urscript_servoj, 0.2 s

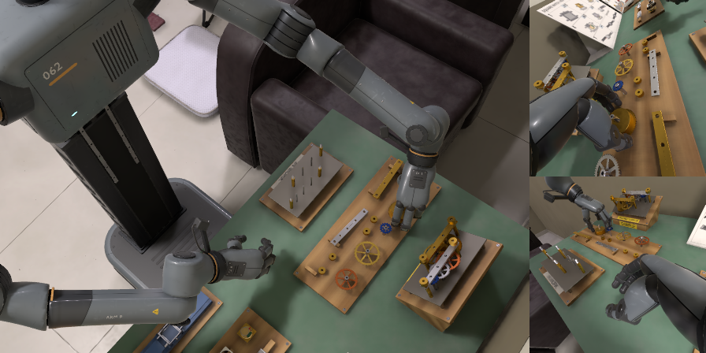R joints 30 46 -63 88 -91 29 -166, 440 20 63, -39 55 -74, 90 41 -16, 30, tips 17 23 123, 26 70 125, 6 70 125, -15 71 121. L joints 37 35 -22 50 83 -64 -71, 639 309 28, 2 -4 -100, -48 88 -4, 55, tips 17 -11 124, 27 -83 125, 6 -83 124, -13 -40 67. Torso joints 807. Base. Camera 793 -230 1158, -35 32 -88, 75 66 -7
servoj([0.5300, 0.7994, -1.0945, 1.5421, -1.5836, 0.5092, -2.9019]) # right
rq_move(175) # right
set_thumb([0.017, 0.023, 0.123]) # right
set_index([0.026, 0.070, 0.125]) # right
set_middle([0.006, 0.070, 0.125]) # right
set_ring([-0.015, 0.071, 0.121]) # right
servoj([0.6400, 0.6157, -0.3923, 0.8735, 1.4422, -1.1177, -1.2434]) # left
rq_move(108) # left
set_thumb([0.017, -0.011, 0.124]) # left
set_index([0.027, -0.083, 0.125]) # left
set_middle([0.006, -0.083, 0.124]) # left
set_ring([-0.013, -0.040, 0.067]) # left
set_torso([0.807])
set_base([0.000, 0.000, 0.0000])

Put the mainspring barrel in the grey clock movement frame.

servoj([0.5297, 0.7992, -1.0941, 1.5414, -1.5824, 0.5096, -2.9032]) # right
set_index([0.026, 0.069, 0.125]) # right
set_ring([-0.015, 0.070, 0.121]) # right
servoj([0.6387, 0.6159, -0.3929, 0.8751, 1.4404, -1.1162, -1.2420]) # left
rq_move(110) # left
set_thumb([0.017, -0.012, 0.124]) # left
set_index([0.027, -0.081, 0.125]) # left
set_middle([0.006, -0.081, 0.124]) # left
set_ring([-0.013, -0.041, 0.067]) # left
set_base([0.000, 0.000, 0.0006])
